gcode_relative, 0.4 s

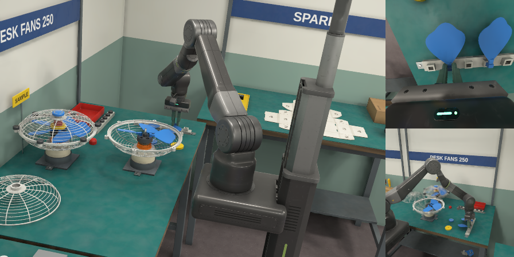R 353 -559 40, 0 -6 -100, 100 -1 0, 11. Base. Camera 60 1419 865, 10 -92 -39, -98 -15 12

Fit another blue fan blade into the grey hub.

G91 G1 X1.5 Y21.8 Z63.7 A0.5 B0.5 C2.8 S0.0
